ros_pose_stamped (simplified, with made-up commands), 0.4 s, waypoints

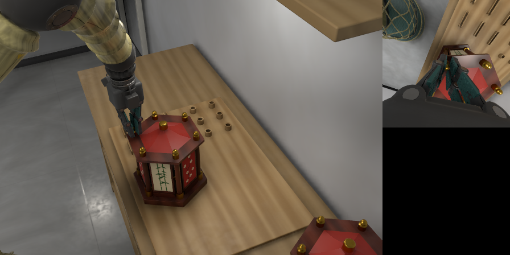R 628 -125 223, 0 -1 -100, 100 -6 0, 10. Base. Camera 274 -974 974, 41 64 -65, 81 -58 -5
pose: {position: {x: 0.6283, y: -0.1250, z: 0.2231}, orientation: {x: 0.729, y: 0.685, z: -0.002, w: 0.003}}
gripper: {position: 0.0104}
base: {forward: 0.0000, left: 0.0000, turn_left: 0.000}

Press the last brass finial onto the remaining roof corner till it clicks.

pose: {position: {x: 0.6278, y: -0.1258, z: 0.2179}, orientation: {x: 0.729, y: 0.685, z: -0.002, w: 0.002}}
gripper: {position: 0.0276}
